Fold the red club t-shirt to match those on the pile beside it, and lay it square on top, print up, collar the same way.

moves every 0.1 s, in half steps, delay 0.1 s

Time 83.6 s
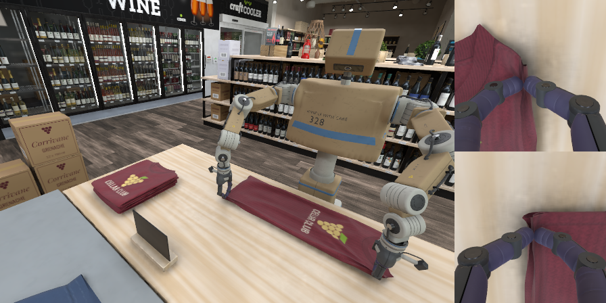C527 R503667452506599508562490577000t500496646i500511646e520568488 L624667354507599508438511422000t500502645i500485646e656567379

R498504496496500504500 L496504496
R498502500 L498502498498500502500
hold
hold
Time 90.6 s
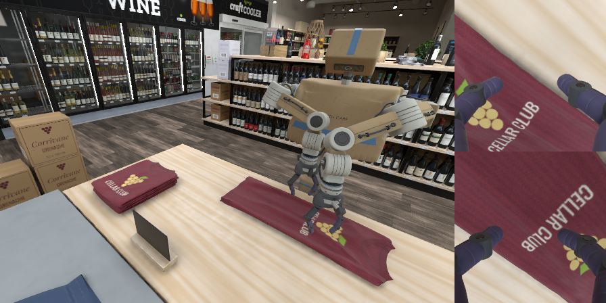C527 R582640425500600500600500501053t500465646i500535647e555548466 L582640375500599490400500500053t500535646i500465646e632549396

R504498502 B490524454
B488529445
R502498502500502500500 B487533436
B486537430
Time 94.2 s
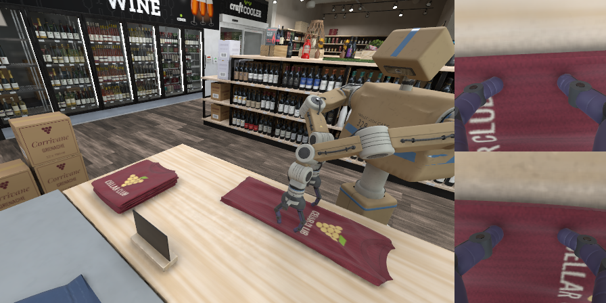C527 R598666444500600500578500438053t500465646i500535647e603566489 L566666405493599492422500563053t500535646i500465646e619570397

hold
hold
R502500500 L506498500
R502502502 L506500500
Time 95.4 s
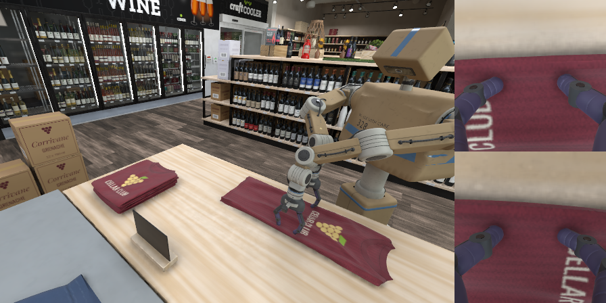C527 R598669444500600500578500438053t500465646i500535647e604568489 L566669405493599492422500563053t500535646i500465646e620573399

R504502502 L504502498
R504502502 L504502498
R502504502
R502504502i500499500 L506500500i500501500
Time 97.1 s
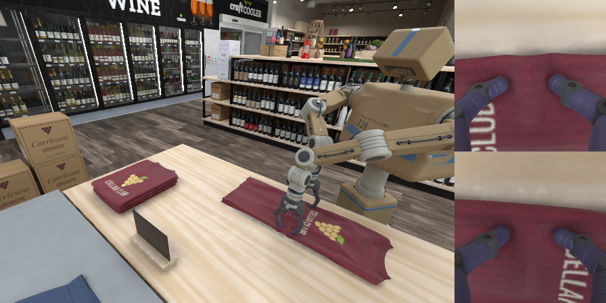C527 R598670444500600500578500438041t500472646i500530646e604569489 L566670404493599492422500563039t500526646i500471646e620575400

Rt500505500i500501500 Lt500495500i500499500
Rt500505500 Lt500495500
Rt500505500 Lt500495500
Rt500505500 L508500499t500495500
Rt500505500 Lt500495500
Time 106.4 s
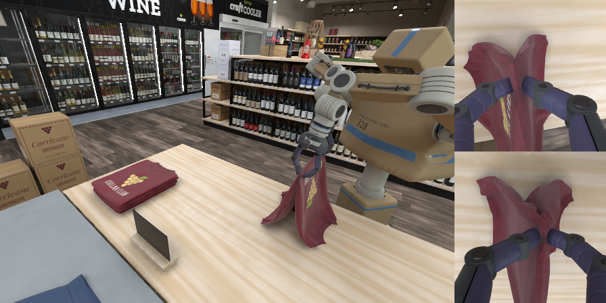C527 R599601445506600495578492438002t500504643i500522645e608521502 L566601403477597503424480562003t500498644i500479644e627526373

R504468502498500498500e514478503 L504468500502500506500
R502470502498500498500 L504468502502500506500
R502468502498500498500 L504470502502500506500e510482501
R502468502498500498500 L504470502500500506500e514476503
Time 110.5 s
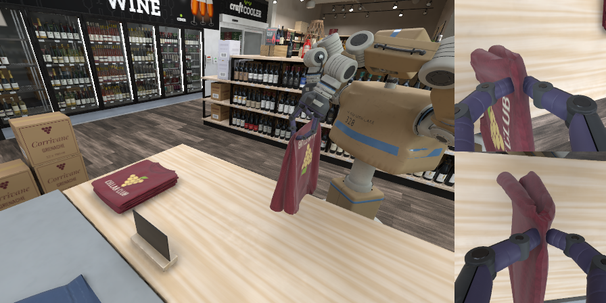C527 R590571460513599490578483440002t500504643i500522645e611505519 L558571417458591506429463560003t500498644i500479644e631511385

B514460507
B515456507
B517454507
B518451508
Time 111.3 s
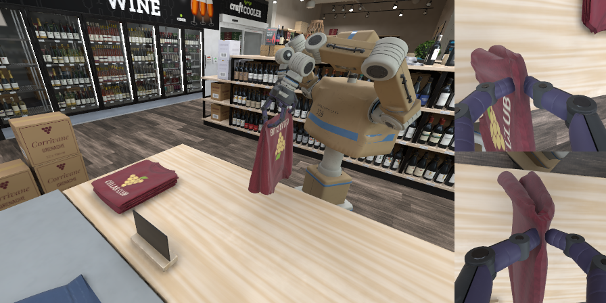C527 R569571490514599490581483444002t500504643i500522645e589505549 L539571447458591504427463557003t500498644i500479644e615511416

B522439510
B523436510
B523436511
B524434511
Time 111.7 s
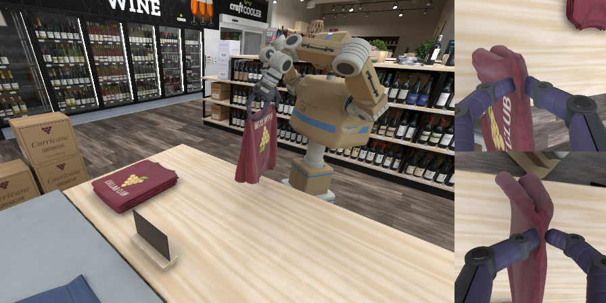C527 R552571514514599491583483446002t500504643i500522645e567505575 L523571469458591503425463554003t500498644i500479644e598511444

B525431511
B525431511
B525430512
B525429512
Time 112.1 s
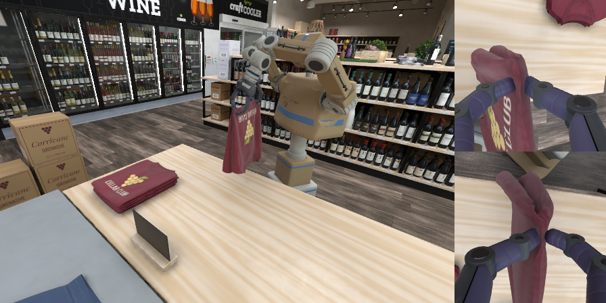C527 R534571536514599491584483449001t500504643i500522645e547505599 L507571491458591501423463552003t500498644i500479644e582511468

B525430512
B526429512
Rt500522485 B526428512
B526428512
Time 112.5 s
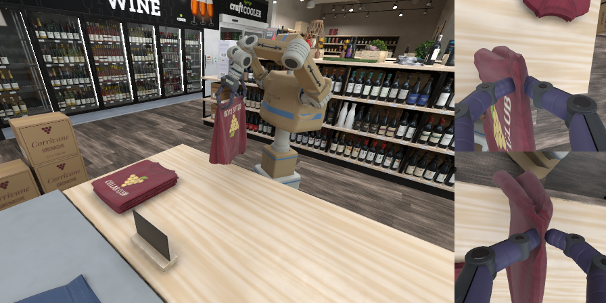C527 R518571556515599492586483452001t500504643i500522645e531505616 L492571510457591500421463549003t500498644i500479644e570511487

Ri500462481 B526427512
B525430511
Ri500462480 B526429512
Rt500522484 B525431512
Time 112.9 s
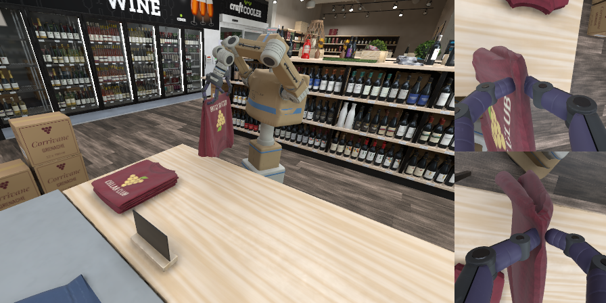C527 R495571582515599492588483455001t500504643i500522645e503505645 L471571534458591498419463546003t500498644i500479644e548511517

Ri500462480 B525432511
B524433511
B523434511
B522437510
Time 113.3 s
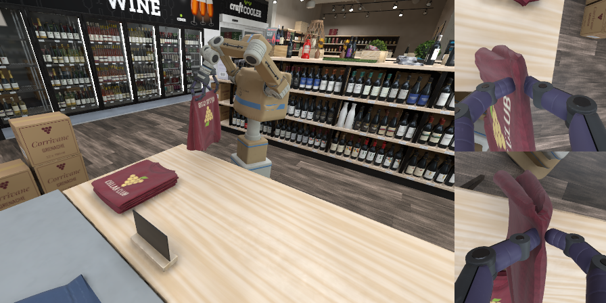C527 R477571599515599493589483458001t500504643i500522645e486505660 L454571551458591497418463544003t500498644i500479644e534511534

B522438510
B522440510
B521444510
B520445510
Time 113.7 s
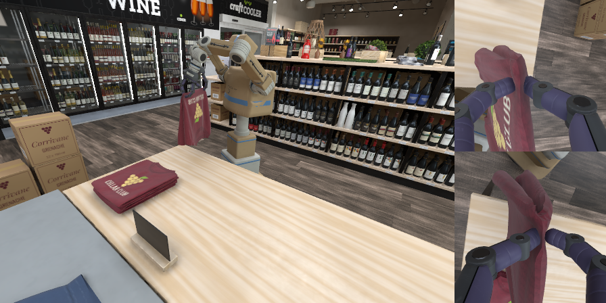C527 R459571618516599493590483461001t500504643i500522645e466505678 L437571569458591496417463541003t500498644i500479644e518511553

B519447509
B517450508
B516454507
B515458507
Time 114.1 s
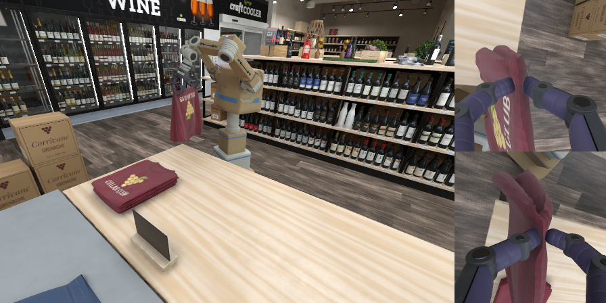C527 R442571632516599494591483463001t500504643i500522645e448505694 L422571583458591494416463539003t500498644i500479644e503511570

B514461507
B513464506
B512467505
B510471505
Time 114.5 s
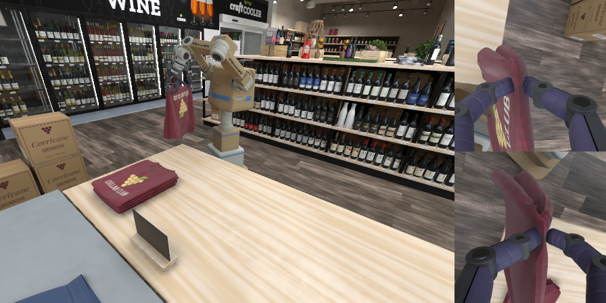C527 R429571643516599494592483465001t500504643i500522645e434505705 L411571593458591494415463537003t500498644i500479644e492511582

B509473505
B508478504
B507482503
B505485502
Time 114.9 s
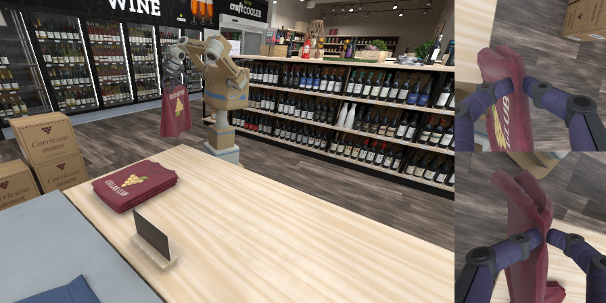C527 R421571651516599494593483466001t500504643i500522645e424505712 L403571600458591493414463536003t500498644i500479644e484511590

B504489502
B502493501
hold
B501498503
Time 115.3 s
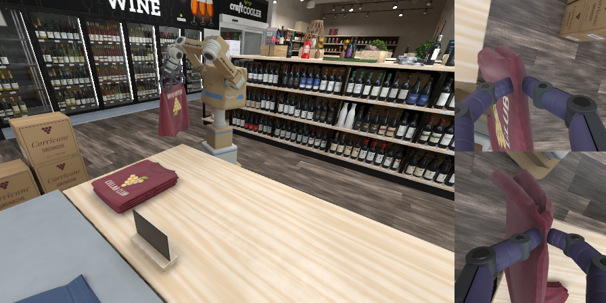C527 R417571654516599494593483467001t500504643i500522645e420505715 L399571603458591493414463536003t500498644i500479644e481511594

B502495509
B504490516
B506486522
B507481529
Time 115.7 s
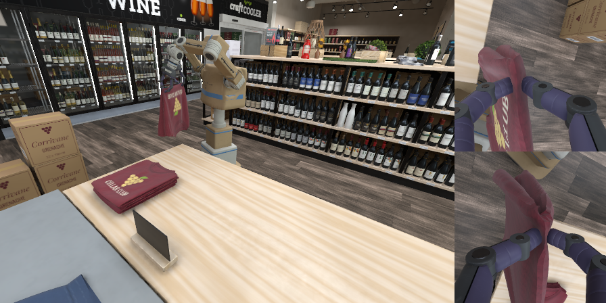C527 R417571653516599495594483469001t500504643i500522645e418505715 L400571602458590492413463533003t500498644i500479644e481511595

B509477535
B511473541
B512470547
Li500537481 B514466554
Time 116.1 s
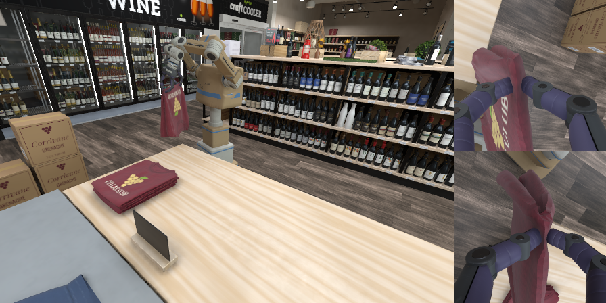C527 R413571652517599496596483479001t500504643i500522645e408505713 L401571600459591488410463524003t500498644i500479644e483511601

B516462559
B517459564
B518457568
B520455571
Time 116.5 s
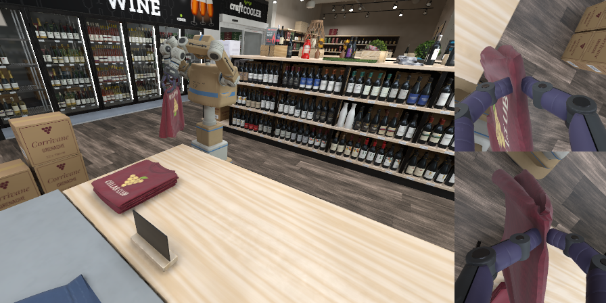C527 R407571649517599499598483496001t500504643i500522645e392505709 L405571596462591481407463508003t500498644i500479644e486511611

B521452576
Ri500462480 L500498502 B522450579
B523448580
B524446584
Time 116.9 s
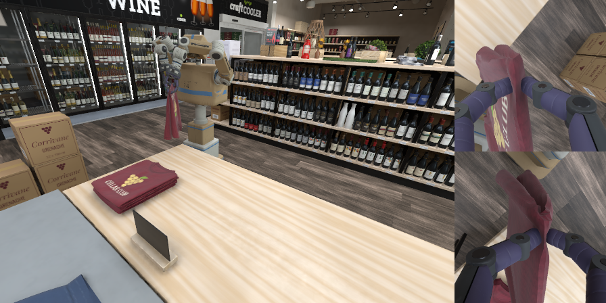C527 R401571644517599503597483518001t500504643i500522645e373505698 L411571591467591473408463488003t500498644i500479644e486511624

B523448583
B524446585
B524446584
B524446584
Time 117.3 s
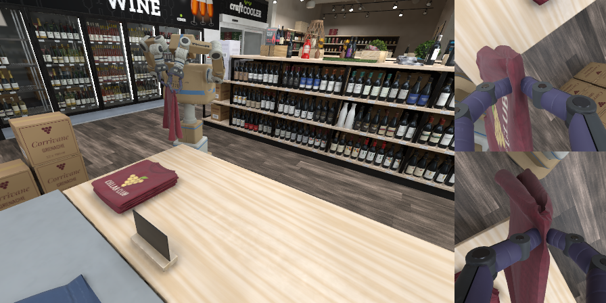C527 R395571636515599508588483545001t500504643i500522645e351505678 L420571588476590465415463462003t500498644i500478645e482511642

B524447584
B523447584
B523448582
B522451577
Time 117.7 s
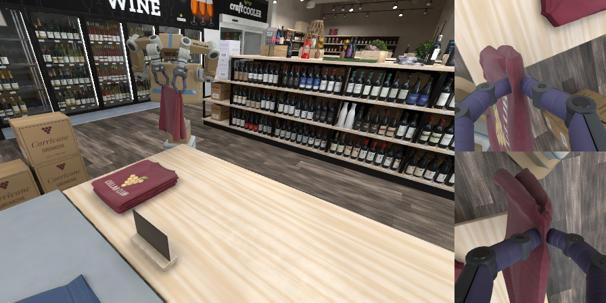C527 R392571627513599511574483565001t500504643i500522645e339505657 L428571587486591460428463442003t500498643i500478645e474511655

B521452575
B519454571
B518457568
B517460563
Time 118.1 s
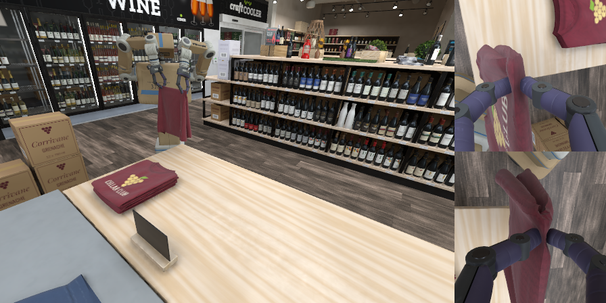C527 R391571620510599514559483579001t500504643i500522645e334505642 L434571588494591458440463429003t500497643i500478645e468511663

B516463558
B514466553
B512470547
B511473541
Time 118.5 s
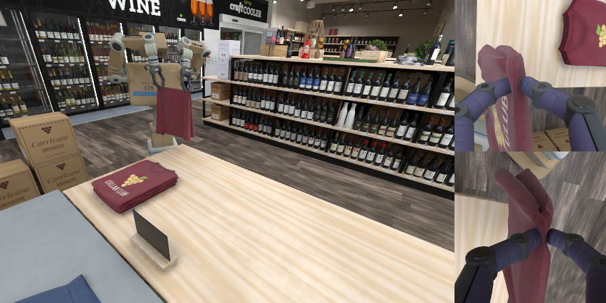C527 R392571614508599515544483588001t500504643i500521645e331505625 L439571590502591458454463419003t500497643i500478645e459511670

B510476536
B508481530
B506485524
B504490516
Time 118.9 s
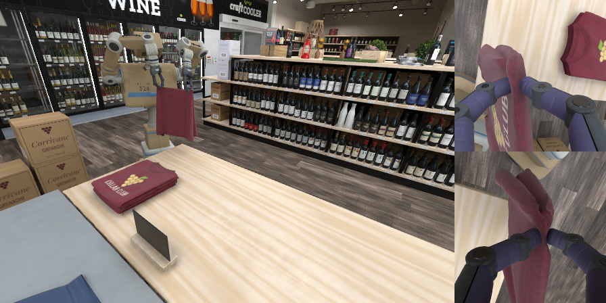C527 R392571610506599516534483592001t500504643i500521645e331505614 L442571591507591458463463415003t500497643i500478645e454511673

B502494509
hold
R498498504 Lt500477484
hold
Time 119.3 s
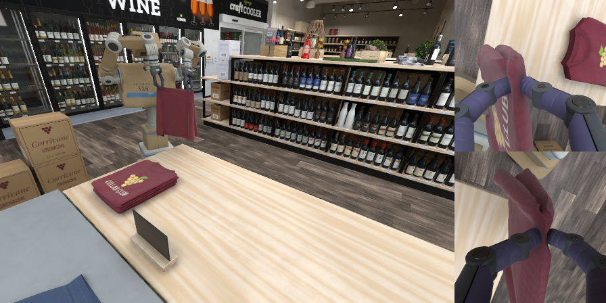C527 R393571609506599516531483593001t500504643i500521645e331505611 L443571592508591458466463413003t500497643i500478645e452511674

hold
hold
hold
hold
hold
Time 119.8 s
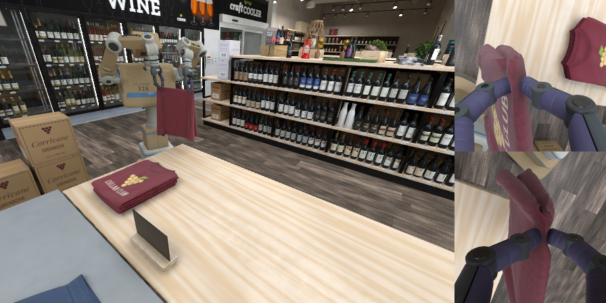C527 R393571609506599516531483593001t500504643i500521645e331505611 L444571592508591458466463413003t500497643i500478645e452511674

hold
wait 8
R503498512504504496500 L500498506502504498500
R508500523508510495500 L501498508504510496500
R512500525509512493500 L501498508504512496500
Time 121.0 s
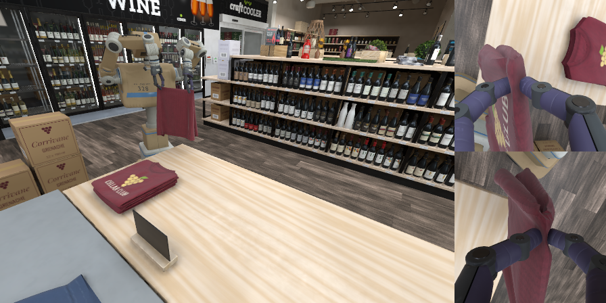C527 R394571610507598517532482593001t500504643i500521645e331505610 L444571593508591459465464414003t500497643i500478645e452511674

R512500527509512493500 L501498508504510496500
R512498527511510493500 L501498510506510497500
R510498527510510495500 L501498510506510497500
R510500527510512495500 L501498508504510496500e490490501
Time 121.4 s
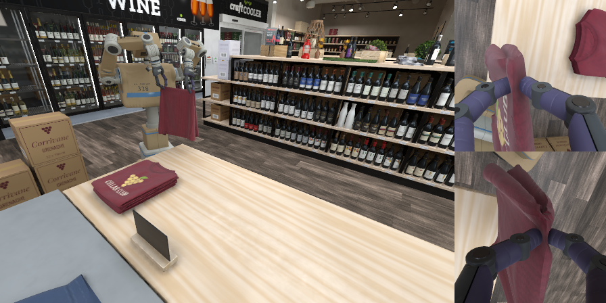C527 R398571616514596524540473588001t500504643i500522645e330509604 L445572594507592462456469416003t500497643i500478645e451510674

R512500525509512493500 L501498508504510496500e488488503
R512498525509512493500 L501498510504512496500
R512500527511512493500 L499498510504512496500
R514500527511510493500 L501498510506510497500
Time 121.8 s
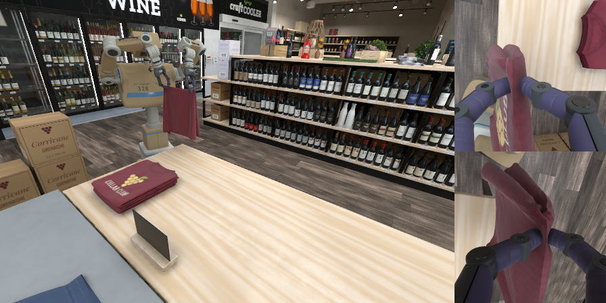C527 R401572622520594528546466582001t500504643i500522645e330512600 L446572596506593464448473419003t500497643i500478645e450508675

R512498527509510493500 L501498508506510497500
R512498527509512493500 L501498508506512497500
R512500527511512493500 L501498510504512496500
R512500527511512493500 L501498510504510496500
